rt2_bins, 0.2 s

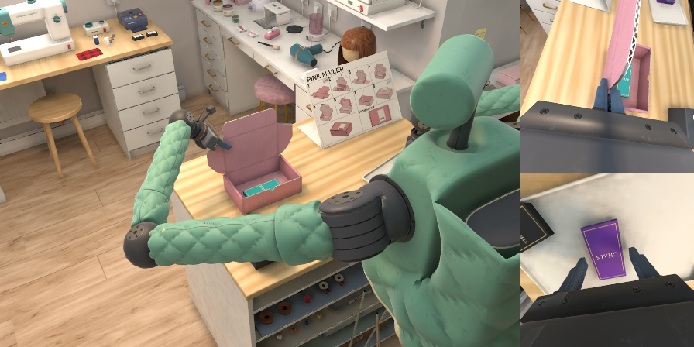R 565 -443 37, -1 0 -100, -22 98 0, 75. L 848 197 195, -1 -70 -71, -100 1 0, 2. Base. Camera -520 751 1251, 70 -35 -63, -48 -88 -4

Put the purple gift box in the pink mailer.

0 128 128 117 128 128 128 81 128 128 128 128 128 128 255 128 128 128
